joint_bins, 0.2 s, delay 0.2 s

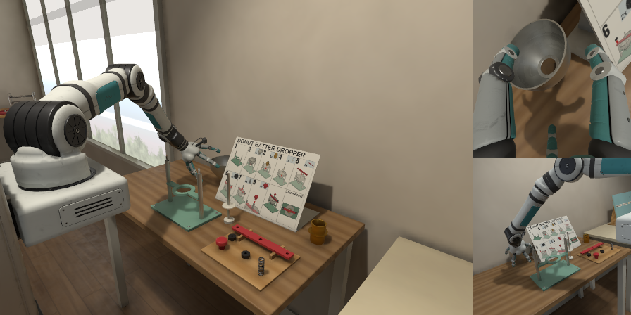R joints -37 72 61 -65 39 -75, 761 356 120, 66 -22 -72, -69 22 -69, 158, tips 0 -90 147, 85 -28 147, 53 73 147, -53 73 147, -86 -28 147. Torso joints 786. Base. Camera -89 -682 609, 68 66 -32, 70 -72 -1

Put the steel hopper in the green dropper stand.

130 138 115 131 128 122 255 128 128 128 128 128 128 128 128 128 128 128 128 128 128 128 128 128 128 128
